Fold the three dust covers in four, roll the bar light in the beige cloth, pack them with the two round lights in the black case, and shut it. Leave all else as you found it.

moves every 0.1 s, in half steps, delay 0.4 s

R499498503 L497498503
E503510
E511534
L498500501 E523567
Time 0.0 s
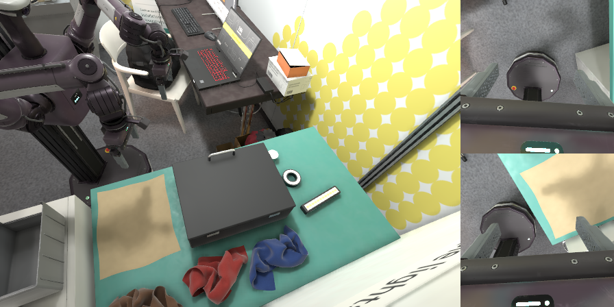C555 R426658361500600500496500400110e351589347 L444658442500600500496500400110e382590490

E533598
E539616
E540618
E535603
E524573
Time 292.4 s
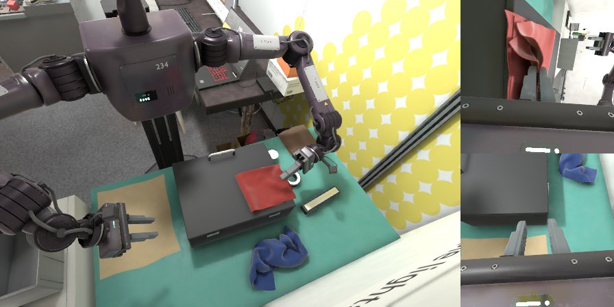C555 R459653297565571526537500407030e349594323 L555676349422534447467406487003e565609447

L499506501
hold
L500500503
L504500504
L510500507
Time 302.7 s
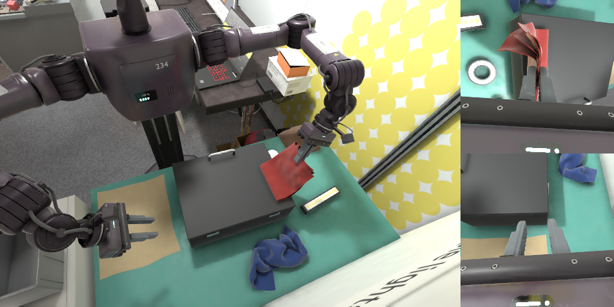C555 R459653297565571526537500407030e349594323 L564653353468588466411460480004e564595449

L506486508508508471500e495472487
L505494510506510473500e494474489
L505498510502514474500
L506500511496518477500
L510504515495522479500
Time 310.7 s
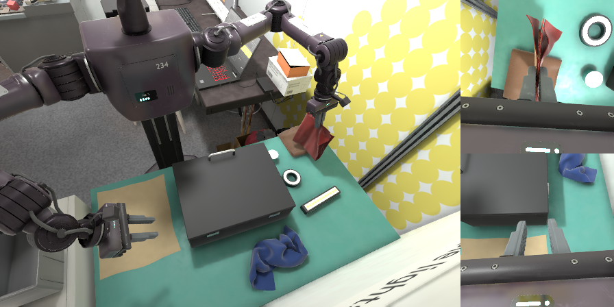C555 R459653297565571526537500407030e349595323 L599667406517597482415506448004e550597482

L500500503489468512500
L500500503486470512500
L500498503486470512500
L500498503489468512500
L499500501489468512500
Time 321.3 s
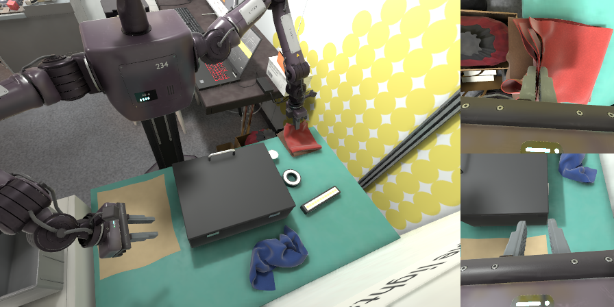C555 R459653297565571526537500407030e350595323 L592702435528595487529479407004e543578482

L496502504490498496500
L493504504483500495500
L492504506479498494500
L493504507477498492500
L495504506476498491500
L496502507477498492500
L496502507477498492500
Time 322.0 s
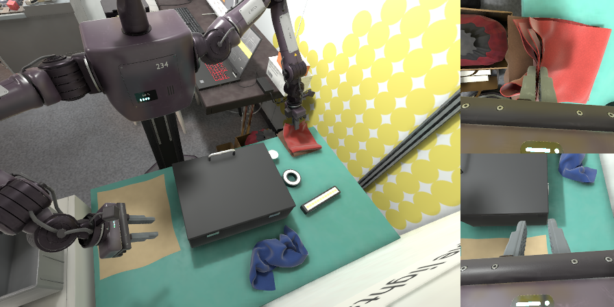C555 R459653297565571526537500407030e350595323 L592703435530594481529472408004e541578484

L495504506477498492500
L495504506477498492500
L496502507478498491500
L495502506478500491500
L495502506477500492500
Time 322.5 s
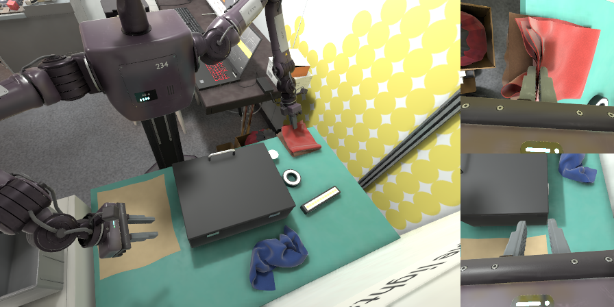C555 R459653297565571526537500407030e350595323 L591705437537585462528451418004e538579487

L496502507477500492500
L497502506477500492500
L496502504477500492500
L496500504481500494500
L497500503486500495500
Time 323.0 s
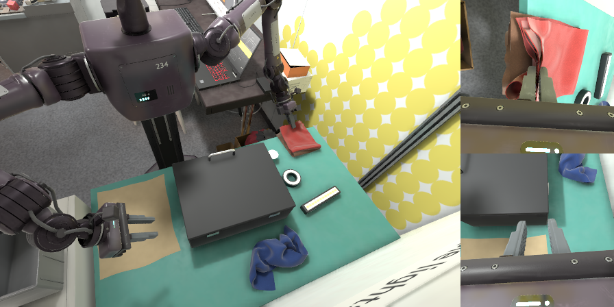C555 R459653297565571526537500407030e350595323 L590706439544570444524431432004e539586489

hold
L499498501
hold
hold
L497496500500500500510
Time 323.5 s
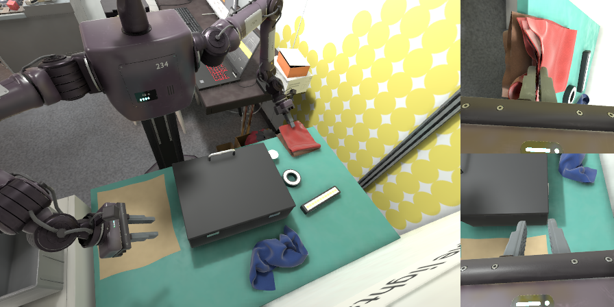C555 R459653297565571526537500407030e350595323 L589707440547558433520420444004e541593490

L499492499500500500516
L497490503503500500500
L495490509507500501516
L487492520513500504500
L478494529516500507500
L480492530519500506500
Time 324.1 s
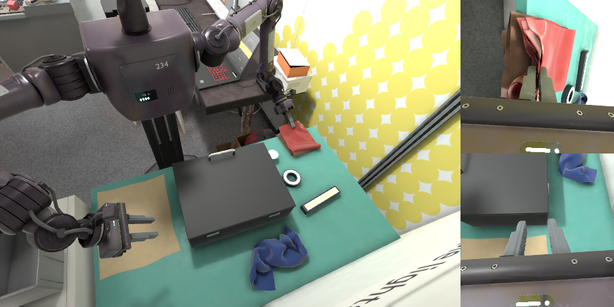C555 R459653297565571526537500407030e350595323 L589706439547557433520419444006e541593490

L484490523520502505504
L488480513523510505500
L490470505526516508500
L490458502529518508500
L490448499527520506504
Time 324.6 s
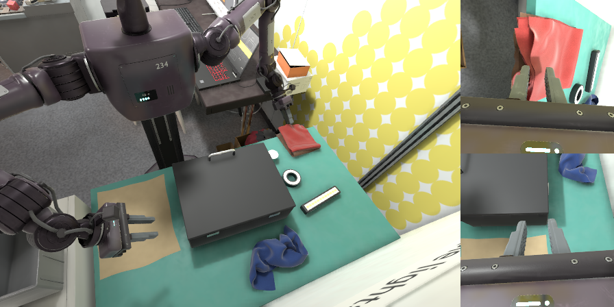C555 R459653297565571526537500407030e350595323 L586704445545567441523428435022e537584490

L490448499527520506500
L493452499527522506500
L491458495523524505500
L490462488520526505500
L491462480517528505500
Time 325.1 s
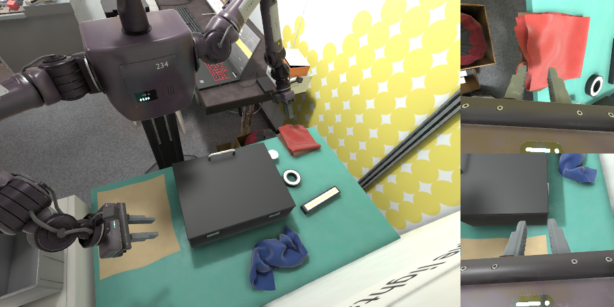C555 R459653297565571526537500407030e350595323 L584695446533583454516448416030e532567485

L488462475517530505500
L486464468519528504500
L487466461520528505500e494482480
L487468455520528505500e496496499
L488468451517528505500e501502501
